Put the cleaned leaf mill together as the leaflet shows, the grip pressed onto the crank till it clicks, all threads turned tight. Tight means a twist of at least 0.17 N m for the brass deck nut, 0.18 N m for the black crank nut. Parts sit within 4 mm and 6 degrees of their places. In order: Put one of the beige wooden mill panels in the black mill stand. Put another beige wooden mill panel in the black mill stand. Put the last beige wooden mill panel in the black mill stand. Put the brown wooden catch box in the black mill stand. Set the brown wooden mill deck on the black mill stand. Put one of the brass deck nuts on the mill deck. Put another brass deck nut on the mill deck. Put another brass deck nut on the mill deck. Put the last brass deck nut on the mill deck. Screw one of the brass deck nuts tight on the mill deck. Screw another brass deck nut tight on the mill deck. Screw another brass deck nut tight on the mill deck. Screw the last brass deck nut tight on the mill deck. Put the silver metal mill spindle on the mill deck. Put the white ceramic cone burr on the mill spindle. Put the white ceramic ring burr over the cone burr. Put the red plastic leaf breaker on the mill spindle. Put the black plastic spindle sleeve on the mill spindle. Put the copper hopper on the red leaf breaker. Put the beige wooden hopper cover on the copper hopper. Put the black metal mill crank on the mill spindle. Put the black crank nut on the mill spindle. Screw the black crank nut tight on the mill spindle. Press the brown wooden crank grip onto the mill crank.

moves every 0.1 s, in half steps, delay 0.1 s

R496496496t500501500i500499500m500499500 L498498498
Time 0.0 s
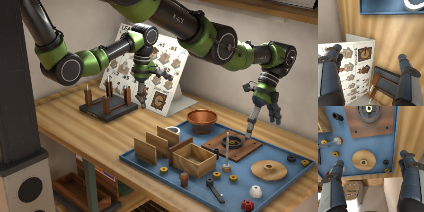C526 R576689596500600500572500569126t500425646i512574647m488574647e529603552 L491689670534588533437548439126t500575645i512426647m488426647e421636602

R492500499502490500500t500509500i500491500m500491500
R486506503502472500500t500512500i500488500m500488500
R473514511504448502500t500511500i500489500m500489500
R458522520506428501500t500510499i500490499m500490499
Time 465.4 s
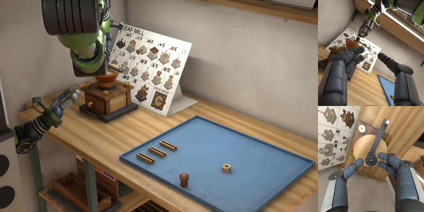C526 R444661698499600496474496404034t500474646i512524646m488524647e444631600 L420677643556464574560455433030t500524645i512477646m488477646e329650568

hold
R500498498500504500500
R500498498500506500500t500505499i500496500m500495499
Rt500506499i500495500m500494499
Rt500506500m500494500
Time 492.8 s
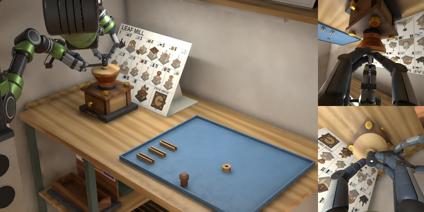C526 R443662698496600500400496497018t500481644i512517646m488517646e438612612 L423672697582557502498500600005t500513645i512492647m488491646e368666596

hold
hold
R502500496500502500500t500510496i500492497m500491497
R502498496500496500500t500503499i500497499m500497499
R502496498500456500500t500499500i500501500m500501500
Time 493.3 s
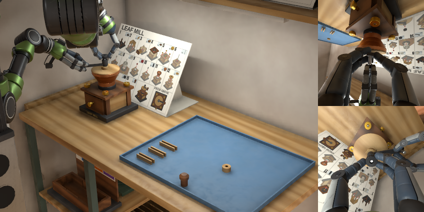C526 R443662698497600500400497499019t500481644i512517646m488517646e438612612 L423672697582557502498500600005t500513645i512492647m488491646e368666596

R502494498500406500500t500498500i500502500m500502500
R500494498500366500500t500497500i500503500m500503500
R502496496500346500500t500501500i500498500m500499500
R502496496502342498500t500507498i500493498m500494498
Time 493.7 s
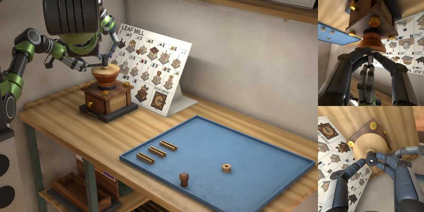C526 R443662698496600497412495453024t500479645i512520646m488519646e439623606 L423672697582557502498500600005t500513645i512492647m488491646e368666596

R502496498504348498500t500513496i500489497m500489497
R500498500504386500500t500514495i500489496m500488496
R500500500504438500500m500488496
R500504498502516500500t500513495
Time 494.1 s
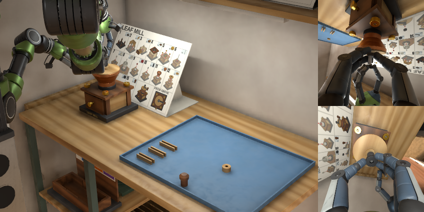C526 R443662698499600496467496406019t500482644i512516646m488518646e443630601 L423672697582557502498500600005t500513645i512492647m488491646e368666596

R502506496500584500500t500511496i500492498m500490497
R502506496500632500500t500508498i500495499m500491498
R502506496500654500500t500510497i500493498m500490497
R502504496502662498500t500512496i500492497m500489496
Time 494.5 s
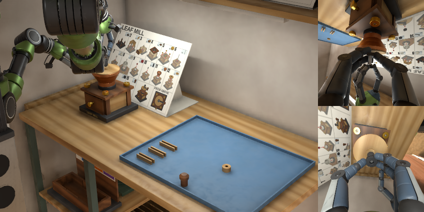C526 R443662698497600496433495426019t500481644i512516646m488518646e440625604 L423672697582557502498500600005t500513645i512492647m488491646e368666596

R504504496502654496500t500509497i500494498m500491497
R504500496499616494500t500503499i500498500m500497499
R504498496500564496500t500499500i500501500m500501500
R502496496500486498500t500498500i500503500m500502500
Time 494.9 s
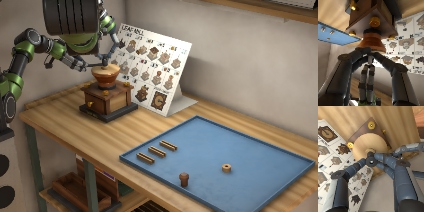C526 R443662698496600500401496490019t500481644i512516646m488518646e438613611 L423672697582557502498500600005t500513645i512492647m488491646e368666596

R502494496500418498500t500496500i500504500m500503500
R502494496500370500500t500496500i500504500m500503500
R502494496500348498500t500498501i500498501m500497500
R502494496502342498500t500498501
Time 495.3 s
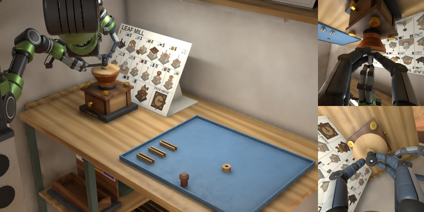C526 R443662698496600497412495453027t500477644i512520646m488522646e439623606 L423672697582557502498500600005t500513645i512492647m488491646e368666596

R502496498504348498500t500498501
R502498500504386500500t500499500i500501500m500501500
R502500500504438500500t500507499i500496499m500496499
R500504498502516500500t500513496i500491497m500492497
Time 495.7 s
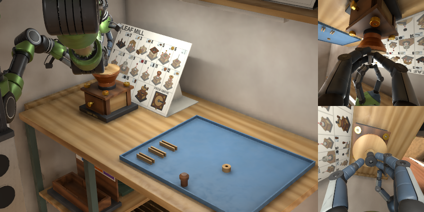C526 R443661698499600496467496406026t500476645i512518647m488519646e443630601 L423672697582557502498500600005t500513645i512492647m488491646e368666596

R502508496500584500500t500516494i500488496m500488496
R502506496500632500500
R502504496502654500500i500490496m500488496
R502504498502660498500t500511496
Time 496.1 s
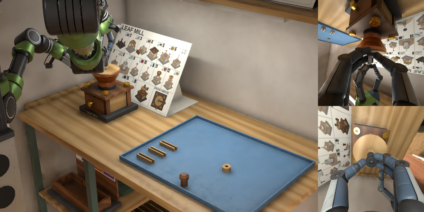C526 R443662698497600496433495426017t500482643i512515646m488517646e440626604 L423672697582557502498500600005t500513645i512492647m488491646e368666596

R504502496502654496500t500509497i500492497m500491497
R504500496500616496500t500503499i500498499m500497499
R503498494500564496500t500499500i500501500m500501500
R502496496500486498500t500498500i500502500m500502500
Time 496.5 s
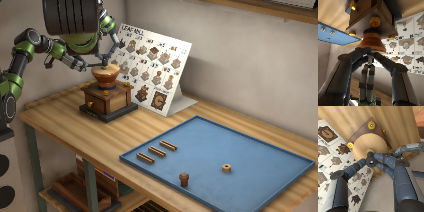C526 R443662698496600500401496491019t500481643i512516645m488518646e438613611 L423672697582557502498500600005t500513645i512492647m488491646e368666596

R502494496500418498500t500497500i500503500m500503500
R502494498500370500500
R502494496500348498500t500500502i500502501m500502501
R502494498502340498500i500502501
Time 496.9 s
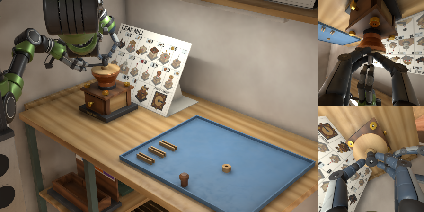C526 R443662698496600498412495453024t500478643i512519646m488521646e439623606 L423672697582557502498500600005t500513645i512492647m488491646e368666596

R500496498504348498500m500501501
R502498500504386498500t500504500
R502500500504438500500t500501500i500499500m500499500
R502504498502516500500t500506498i500494499m500494499
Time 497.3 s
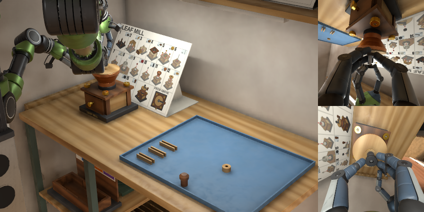C526 R443661698499600496467496406024t500480645i512520646m488522647e443630601 L423672697582557502498500600005t500513645i512492647m488491646e368666596

R502506496500584500500t500511496i500490497m500489497
R501506494500632500500t500515494i500488496m500487496
R500504496500654500500
R502502496502660498500i500490497m500487496
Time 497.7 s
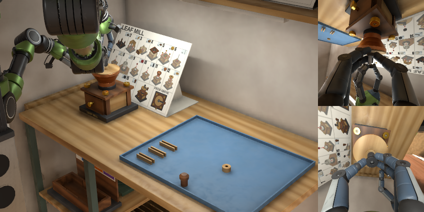C526 R443662698497600496433495426018t500483644i512516646m488519646e440626604 L422672697582557502498500600005t500513645i512492647m488490646e368666596

R502500496502654496500t500510497i500493498m500490497
R504498496502616496500t500503499i500498499m500497499
R504496496500564496500t500499500i500501500m500501500
R502494496500486498500t500498500i500502500m500502500
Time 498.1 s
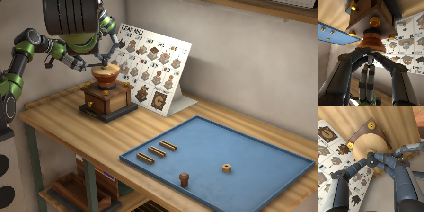C526 R443662698496600500400496491019t500483644i512517646m488520646e438613611 L423672697582557502498500600004t500513645i512492647m488491645e368666596

R502492496500416498500t500497500i500503500m500503500
R500492496500368500500t500496500i500504500m500504500
R502494496500346498500t500498501i500497501m500496500
R502494498502342498500t500498501i500497501m500495500
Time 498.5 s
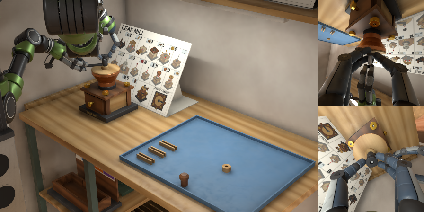C526 R443662698496600498412495453026t500479644i512520646m488523647e439623606 L423672697582557502498500600005t500513645i512492647m488491646e368666596

R502496500504350498500t500498501
R502498500504388500500t500499500i500499500m500498500
R502502500504438500500t500506498i500496498m500496498
R502504498502516500500t500513496i500491497m500492497
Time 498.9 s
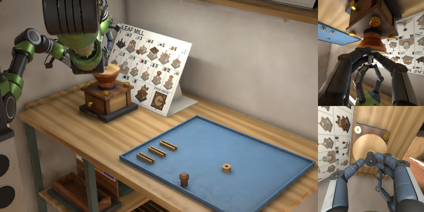C526 R443661698499600496466496406024t500477645i512517647m488518647e443630601 L423672697582557502498500600004t500513645i512492647m488491646e368666596

R502508496500584500500t500516494i500488496m500489496
R502506496500632500500t500514495i500489496m500489496
R500504496500654500500m500488496
R502504496502660498500
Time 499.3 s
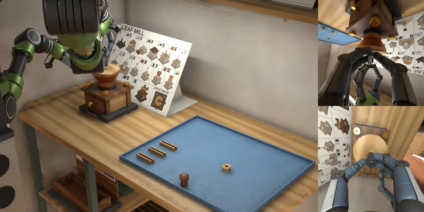C526 R443662698497600496433495426018t500481644i512515646m488517646e440625604 L423672697582557502498500600004t500513645i512492647m488491646e368666596

R504504496502652496500
R504502496499612494500
R503502494500568496500
R503502494
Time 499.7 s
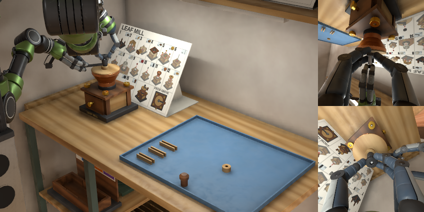C526 R443662698496600500401496490017t500481644i512514645m488517646e438613611 L423672697582557502498500600004t500513645i512492647m488491645e368666596

Lt500494498i500505498m500504499
hold
Lt500493497i500506497m500505499
Rt500509497i500493497m500491497
